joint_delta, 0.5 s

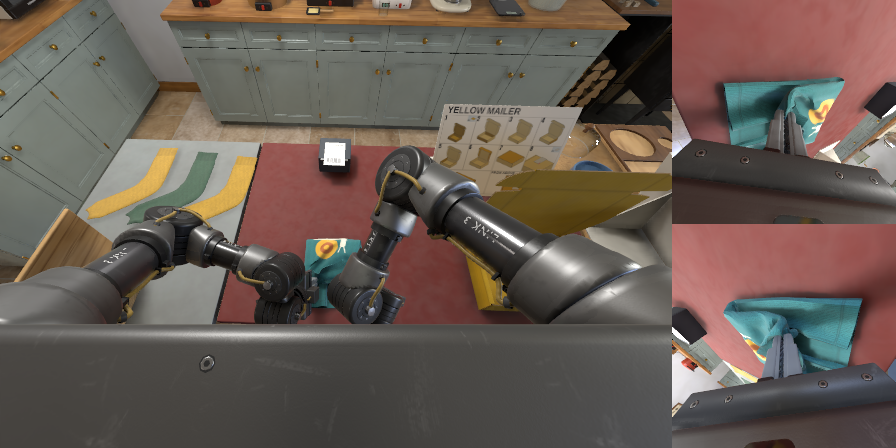R joints 70 -17 -145 117 -84 -69 154, 335 -42 53, 54 22 -81, -84 2 -55, 2. L joints 49 15 -109 121 -77 -83 97, 323 68 52, 53 -24 -82, 84 -1 54, 3. Torso joints 866. Base. Head 0 60. Camera 115 4 745, 50 0 -87, 0 -100 0

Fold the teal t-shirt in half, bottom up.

R501500499500504504498503 L494501510497498502491502 B500500500 E500500
